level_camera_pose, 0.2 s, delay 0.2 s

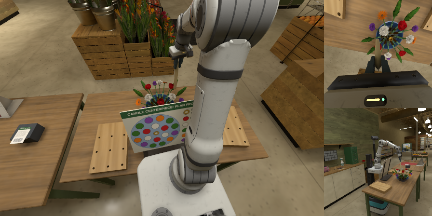R 88 431 614, -6 99 13, -91 0 -41, 17. Base. Head -14 54. Camera 830, 0 81 59, 100 0 0
R522608404494599513409500459017 B500500500 E500500

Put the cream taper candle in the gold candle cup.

R500621401494599513409500459011
